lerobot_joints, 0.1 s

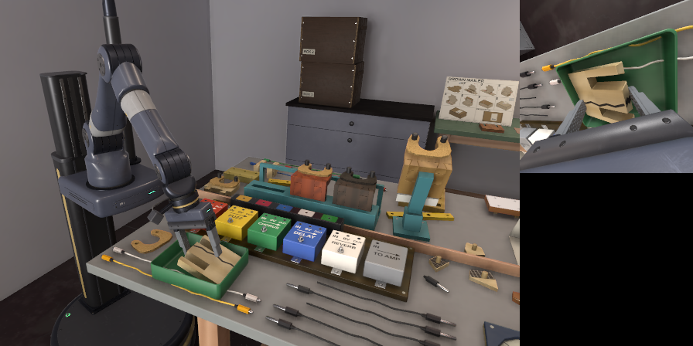R joints 12 50 72 12 44 -125, 641 -93 62, 27 9 -96, -92 -25 -29, 80. Torso joints 528. Base. Camera 1209 -582 578, -58 72 -38, 78 63 1
{"j1.pos": 12.3, "j2.pos": 50.3, "j3.pos": 71.5, "j4.pos": 12.2, "j5.pos": 44.3, "j6.pos": -125.4, "grip.pos": 73, "t1.pos": 528.1, "forward.pos": 0.0, "left.pos": 0.0, "turn_left.pos": 0.0}

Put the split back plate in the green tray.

{"j1.pos": 12.5, "j2.pos": 50.9, "j3.pos": 73.0, "j4.pos": 12.8, "j5.pos": 42.3, "j6.pos": -126.3, "grip.pos": 73, "t1.pos": 528.2, "forward.pos": 0.0, "left.pos": 0.0, "turn_left.pos": 0.0}
